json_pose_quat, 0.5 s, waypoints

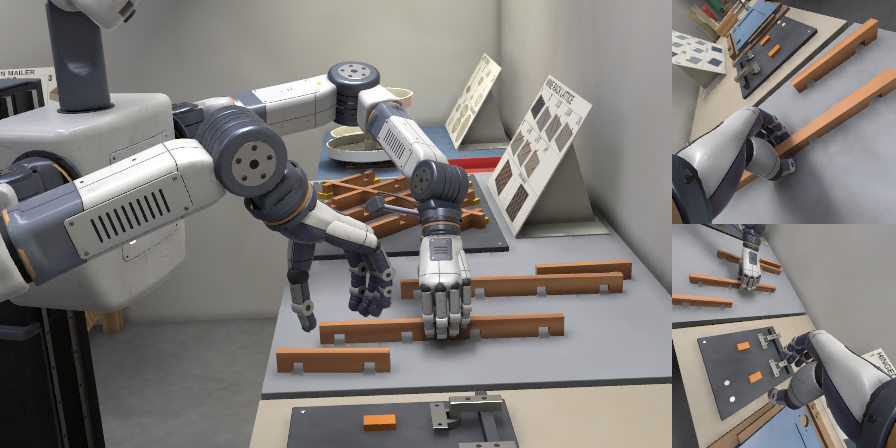R 501 -261 224, 0 0 -100, 57 82 0, 50, tips 15 14 125, 21 79 126, 4 79 125, -12 80 122, -27 82 109. L 511 160 23, -2 5 -100, -24 97 5, 27, tips 15 -26 125, 21 -68 125, 4 -68 125, -13 -68 122, -27 -71 110. Base. Camera 806 -1104 598, -32 90 -30, 95 31 -6
{"right": {"position": [0.501, -0.261, 0.224], "rotation": [0.001, -0.298, -0.955, -0.002], "gripper": 0.050, "thumb": [0.015, 0.014, 0.125], "index": [0.021, 0.079, 0.126], "middle": [0.004, 0.079, 0.125], "ring": [-0.012, 0.080, 0.122], "little": [-0.027, 0.082, 0.109]}, "left": {"position": [0.511, 0.160, 0.023], "rotation": [0.005, 0.121, -0.992, -0.025], "gripper": 0.027, "thumb": [0.015, -0.026, 0.125], "index": [0.021, -0.068, 0.125], "middle": [0.004, -0.068, 0.125], "ring": [-0.013, -0.068, 0.122], "little": [-0.027, -0.071, 0.110]}, "base": [0.000, 0.000, 0.000]}

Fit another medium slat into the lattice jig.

{"right": {"rotation": [-0.001, -0.297, -0.955, -0.003], "thumb": [0.015, 0.013, 0.125], "middle": [0.004, 0.080, 0.125], "ring": [-0.012, 0.082, 0.122]}, "left": {"position": [0.511, 0.160, 0.022], "gripper": 0.000, "thumb": [0.017, -0.046, 0.122], "index": [0.022, -0.057, 0.122], "middle": [0.004, -0.056, 0.121], "ring": [-0.013, -0.069, 0.122], "little": [-0.027, -0.070, 0.110]}}
